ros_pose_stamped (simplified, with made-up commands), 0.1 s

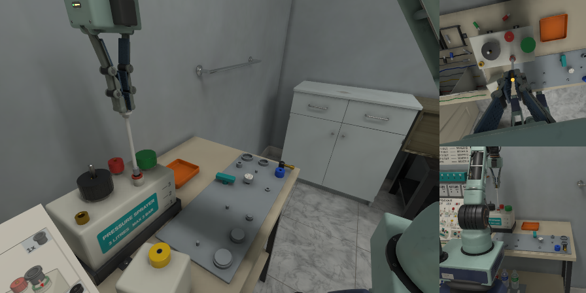R 592 60 1108, -1 0 -100, 9 -100 0, 8. Base. Camera 224 315 1232, 44 -76 -47, -86 -51 3
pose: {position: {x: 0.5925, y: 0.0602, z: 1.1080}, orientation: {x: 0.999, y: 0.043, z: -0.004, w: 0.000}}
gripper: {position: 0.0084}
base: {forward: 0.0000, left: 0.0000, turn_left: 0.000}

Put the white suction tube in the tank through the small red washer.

pose: {position: {x: 0.5928, y: 0.0597, z: 1.1011}, orientation: {x: 0.999, y: 0.043, z: -0.004, w: 0.001}}
gripper: {position: 0.0000}
base: {forward: -0.0001, left: -0.0001, turn_left: 0.000}
